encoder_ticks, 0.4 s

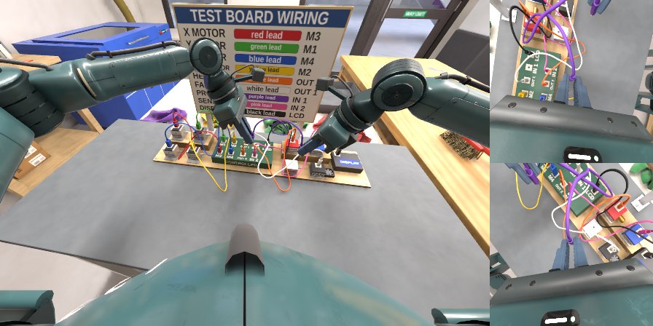R joints 82 60 -72 122 89 -73 8, 433 -155 172, 27 39 -88, 81 -58 -1, 10. L joints 96 24 -90 87 112 -72 -39, 477 -11 176, -7 -44 -89, -98 17 0, 11. Torso joints 417. Base. Head 0 47. Camera 109 0 465, 68 0 -73, 0 -100 0
2978,2727,1231,3440,3060,1213,2143,10,3141,2324,1029,3039,3318,1229,1602,11,417,0,0,2048,2047,2583

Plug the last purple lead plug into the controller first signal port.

2920,2715,1239,3311,3098,1291,1932,0,3081,2169,1056,2665,3357,1181,1367,0,417,0,0,2048,2049,2582
